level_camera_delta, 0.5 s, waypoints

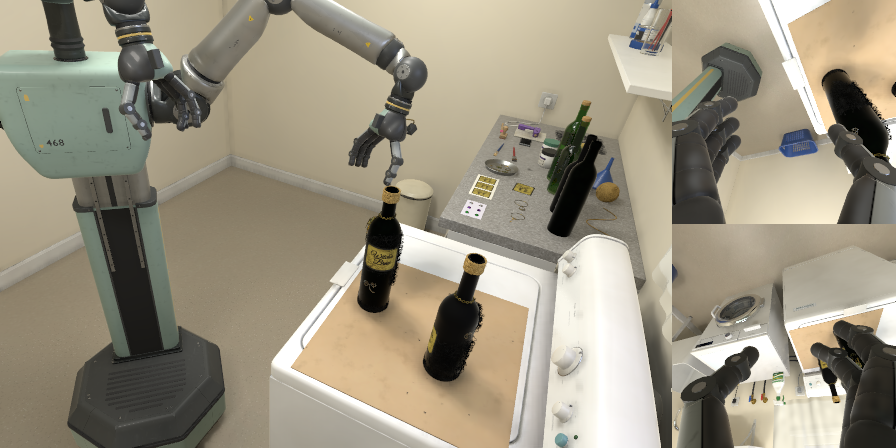R -308 316 793, 25 94 -21, 63 1 78, 54, tips 0 -36 145, 23 58 147, 0 36 147, -23 58 147. L 129 449 958, -25 95 -17, 57 0 -82, 95, tips 0 57 145, 23 -55 147, 0 -55 147, -23 -55 147. Camera 731, 5 54 84, 100 -8 0

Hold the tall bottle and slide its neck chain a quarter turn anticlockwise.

R544511534494480490501t500500500i500500500m500500500r500500500 L520570489472445524501t500500501i500500500m500500500r500500500
